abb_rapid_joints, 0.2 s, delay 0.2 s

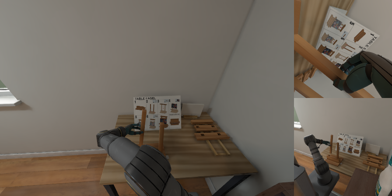R joints -67 31 -20 95 -60 85 36, 430 166 225, -2 -97 -26, 99 3 -16, 14, tips 13 27 104, 18 53 105, 3 54 105. Torso joints 460. Base. Camera 29 155 714, 84 -5 -53, -5 -100 0
MoveAbsJ [-67.2,31.3,-20.0,94.7,-60.1,84.7,35.6], vmax, fine, tool0;
g_MoveTo 13.9;
Set_thumb [13.1,26.7,103.9];
Set_index [17.7,52.9,104.9];
Set_middle [3.1,53.6,104.7];
Set_torso [459.7];
Set_base [0.0,0.0,0.0];

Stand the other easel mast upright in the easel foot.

MoveAbsJ [-71.1,35.9,-18.5,93.3,-60.4,90.3,38.5], vmax, fine, tool0;
g_MoveTo 0.3;
Set_thumb [13.8,35.3,101.4];
Set_index [17.4,47.1,103.1];
Set_middle [3.1,49.6,103.7];
Set_base [0.0,0.1,0.0];
